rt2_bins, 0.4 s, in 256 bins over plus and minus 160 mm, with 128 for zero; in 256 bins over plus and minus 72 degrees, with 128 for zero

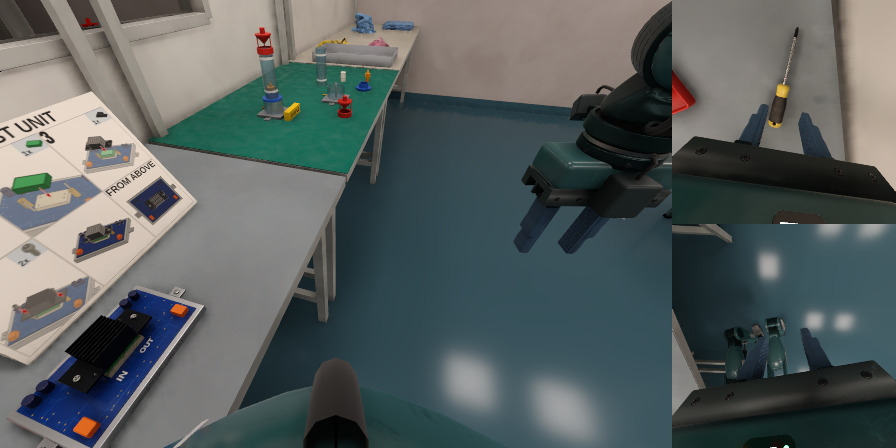R 344 -262 1005, 0 0 -100, -3 -100 0, 46. L 204 803 926, 1 4 -100, 74 68 4, 44. Base. Head 0 43. Camera 112 0 1250, 73 0 -68, 0 -100 0

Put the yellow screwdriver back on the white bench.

0 128 128 128 128 128 128 149 128 128 140 128 128 128 154 128 128 128 128 128
